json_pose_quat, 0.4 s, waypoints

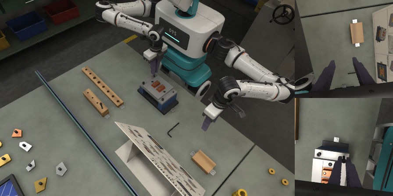R 257 -7 137, 0 0 -100, -100 0 0, 12. L 330 418 191, 0 0 -100, 100 0 0, 53. Base. Camera 820 542 983, -39 -42 -82, -74 67 1
{"right": {"position": [0.257, -0.007, 0.137], "rotation": [0.002, -0.708, 0.706, 0.000], "gripper": 0.012}, "left": {"position": [0.330, 0.418, 0.191], "rotation": [0.000, 0.706, 0.708, 0.001], "gripper": 0.053}, "base": [0.000, 0.000, 0.000]}

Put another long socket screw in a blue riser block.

{"right": {"position": [0.258, -0.007, 0.126], "gripper": 0.000}, "left": {"rotation": [0.001, 0.706, 0.708, 0.001]}}
